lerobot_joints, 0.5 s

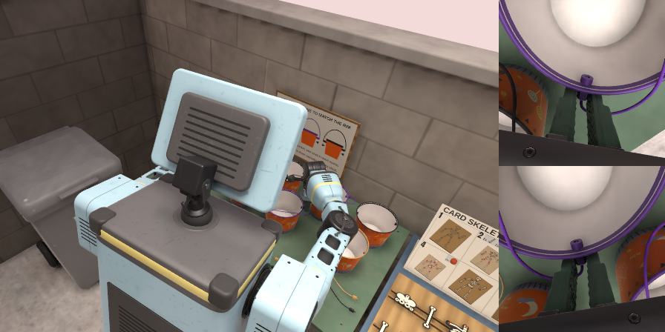R joints 90 9 -79 47 72 -87 -71, 618 -118 125, 2 -3 -100, 95 32 1, 12. L joints 91 12 -85 64 78 -87 -18, 557 67 125, -1 1 -100, -94 -33 1, 12. Torso joints 490. Base. Camera -300 -298 1081, 69 35 -64, 49 -87 5
{"right_j1.pos": 90.2, "right_j2.pos": 9.1, "right_j3.pos": -79.2, "right_j4.pos": 47.1, "right_j5.pos": 72.3, "right_j6.pos": -86.7, "right_j7.pos": -71.2, "right_grip.pos": 11, "left_j1.pos": 90.9, "left_j2.pos": 11.7, "left_j3.pos": -85.3, "left_j4.pos": 64.3, "left_j5.pos": 77.9, "left_j6.pos": -87.1, "left_j7.pos": -18.4, "left_grip.pos": 11, "t1.pos": 490.5, "forward.pos": 0.0, "left.pos": 0.0, "turn_left.pos": 0.0}

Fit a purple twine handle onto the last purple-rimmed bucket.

{"right_j1.pos": 90.1, "right_j2.pos": 9.2, "right_j3.pos": -78.7, "right_j4.pos": 46.6, "right_j5.pos": 72.9, "right_j6.pos": -86.5, "right_j7.pos": -72.3, "right_grip.pos": 0, "left_j1.pos": 90.6, "left_j2.pos": 13.3, "left_j3.pos": -85.0, "left_j4.pos": 66.7, "left_j5.pos": 77.8, "left_j6.pos": -86.7, "left_j7.pos": -17.9, "left_grip.pos": 0, "t1.pos": 490.5, "forward.pos": 0.0, "left.pos": 0.0, "turn_left.pos": 0.0}
